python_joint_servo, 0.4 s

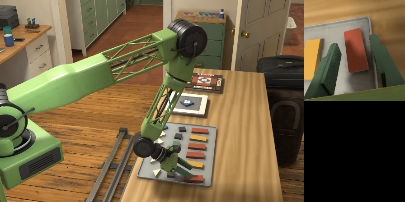R joints 20 74 135 -155 82 15, 649 -324 869, 52 -64 -56, -78 -63 0, 45. Torso joints 899. Base. Camera -309 -1047 1886, 62 61 -49, 70 -71 -1
arm.servo_j([0.350, 1.285, 2.363, -2.698, 1.425, 0.255])
arm.gripper.move(0.045)
torso.move(0.899)
base.move(0.000, 0.000, 0.000)

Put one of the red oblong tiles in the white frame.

arm.servo_j([0.348, 1.297, 2.357, -2.701, 1.431, 0.257])
